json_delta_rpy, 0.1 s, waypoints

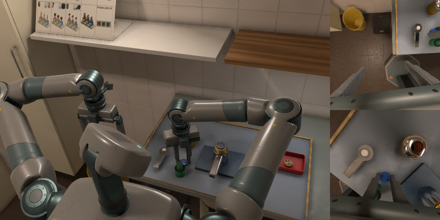R 494 -37 27, 1 0 -100, 48 -87 0, 34. L 401 228 175, 0 0 -100, 0 -100 0, 128. Camera -311 -288 965, 73 28 -62, 29 -95 -8

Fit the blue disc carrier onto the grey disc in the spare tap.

{"right": {"position": {"x": -0.2, "y": 0.6, "z": 0.6}, "rotation": {"roll": 0.0, "pitch": 0.3, "yaw": -0.1}, "grip": 0.12}, "left": {"position": {"x": 0.2, "y": -0.8, "z": 0.1}, "rotation": {"roll": 0.0, "pitch": -0.1, "yaw": 0.0}}}
